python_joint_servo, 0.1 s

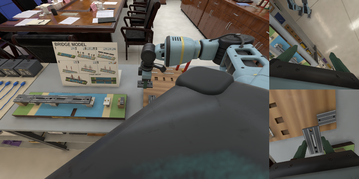R joints 94 68 -91 109 81 -79 -6, 430 -367 912, 1 1 -100, -75 66 0, 49. L joints 127 65 -81 121 -68 109 -119, 358 303 1181, 0 0 -100, 0 100 0, 110. Torso joints 478. Base. Head -38 51. Camera 124 -47 1393, 50 -39 -78, -61 -79 0
right.servo_j([1.632, 1.180, -1.588, 1.901, 1.413, -1.375, -0.113])
right.gripper.move(0.049)
left.servo_j([2.213, 1.128, -1.410, 2.110, -1.182, 1.896, -2.081])
left.gripper.move(0.110)
torso.move(0.478)
base.move(0.000, 0.000, 0.000)
head.move(-0.661, 0.891)

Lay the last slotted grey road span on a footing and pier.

right.servo_j([1.654, 1.031, -1.581, 1.887, 1.412, -1.420, 0.009])
right.gripper.move(0.039)
left.servo_j([2.211, 1.129, -1.410, 2.110, -1.183, 1.894, -2.083])
